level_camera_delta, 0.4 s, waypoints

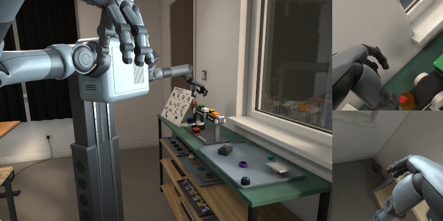R -81 -6 423, 0 100 0, 76 0 -65, 96, tips 17 -13 122, 29 106 123, 6 107 125, -18 107 121. L 242 274 1721, 7 100 2, -99 7 -9, 30, tips 17 -14 110, 27 -77 110, 6 -44 75, -13 -40 67. Base. Camera 515, 0 21 98, 100 2 0

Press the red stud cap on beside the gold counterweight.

R500500500t500500500i500500500 L477512499499515507488t501493497i499508499m500501500r500499500 B500500500
